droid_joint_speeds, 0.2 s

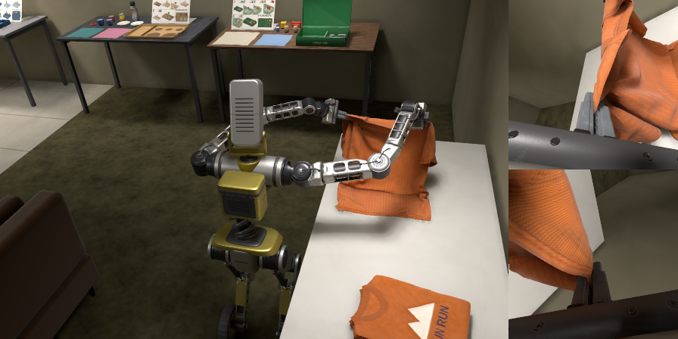R joints 129 80 -101 66 74 -70 -97, 483 -681 1109, 66 -36 -65, 70 -2 72, 3. L joints 105 -21 -84 50 85 -36 -35, 496 -339 1104, 41 -81 -43, -70 2 -72, 3. Torso joints 318. Base. Camera -1379 -572 2133, 77 30 -57, 31 -95 -9

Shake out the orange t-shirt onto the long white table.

[0.01, 0.03, 0.01, 0.03, -0.01, -0.01, 0.00, 1.00, 0.02, 0.01, -0.01, 0.03, -0.02, 0.00, 0.04, 1.00, 0.000, 0.179, 0.000, 0.00]
